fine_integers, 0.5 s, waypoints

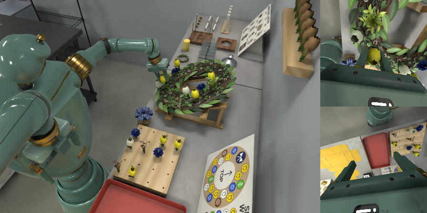R 307 -164 432, 0 0 -100, 0 100 0, 110. L 356 521 177, 34 -1 -94, 94 1 34, 34. Base. Camera 662 -338 971, -24 62 -75, 94 35 -1
30715,-16432,43211,-6,-31408,10,11000,35557,52148,17740,20214,20339,3474,3357,0,0,0

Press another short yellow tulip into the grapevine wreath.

30737,-16450,43201,-4,-31411,8,11000,35855,52160,17045,20182,20426,3767,2797,-2,-1,0
